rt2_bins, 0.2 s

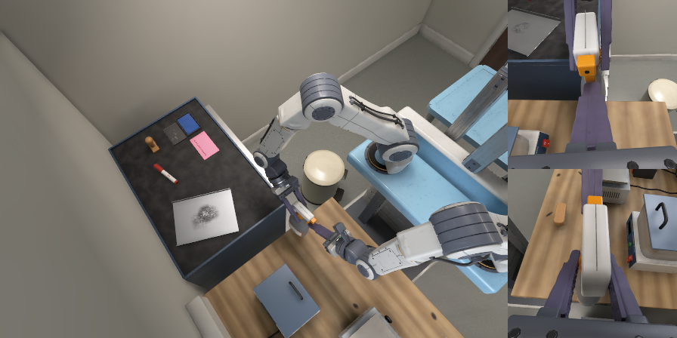R 598 -216 225, -1 76 -65, 100 1 0, 32. L 592 -170 222, 8 -81 -59, -100 -10 0, 0. Camera 846 -10 1213, -20 -41 -89, -80 59 -9

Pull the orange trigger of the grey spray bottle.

0 128 128 128 128 128 128 255 128 137 129 128 128 128 255
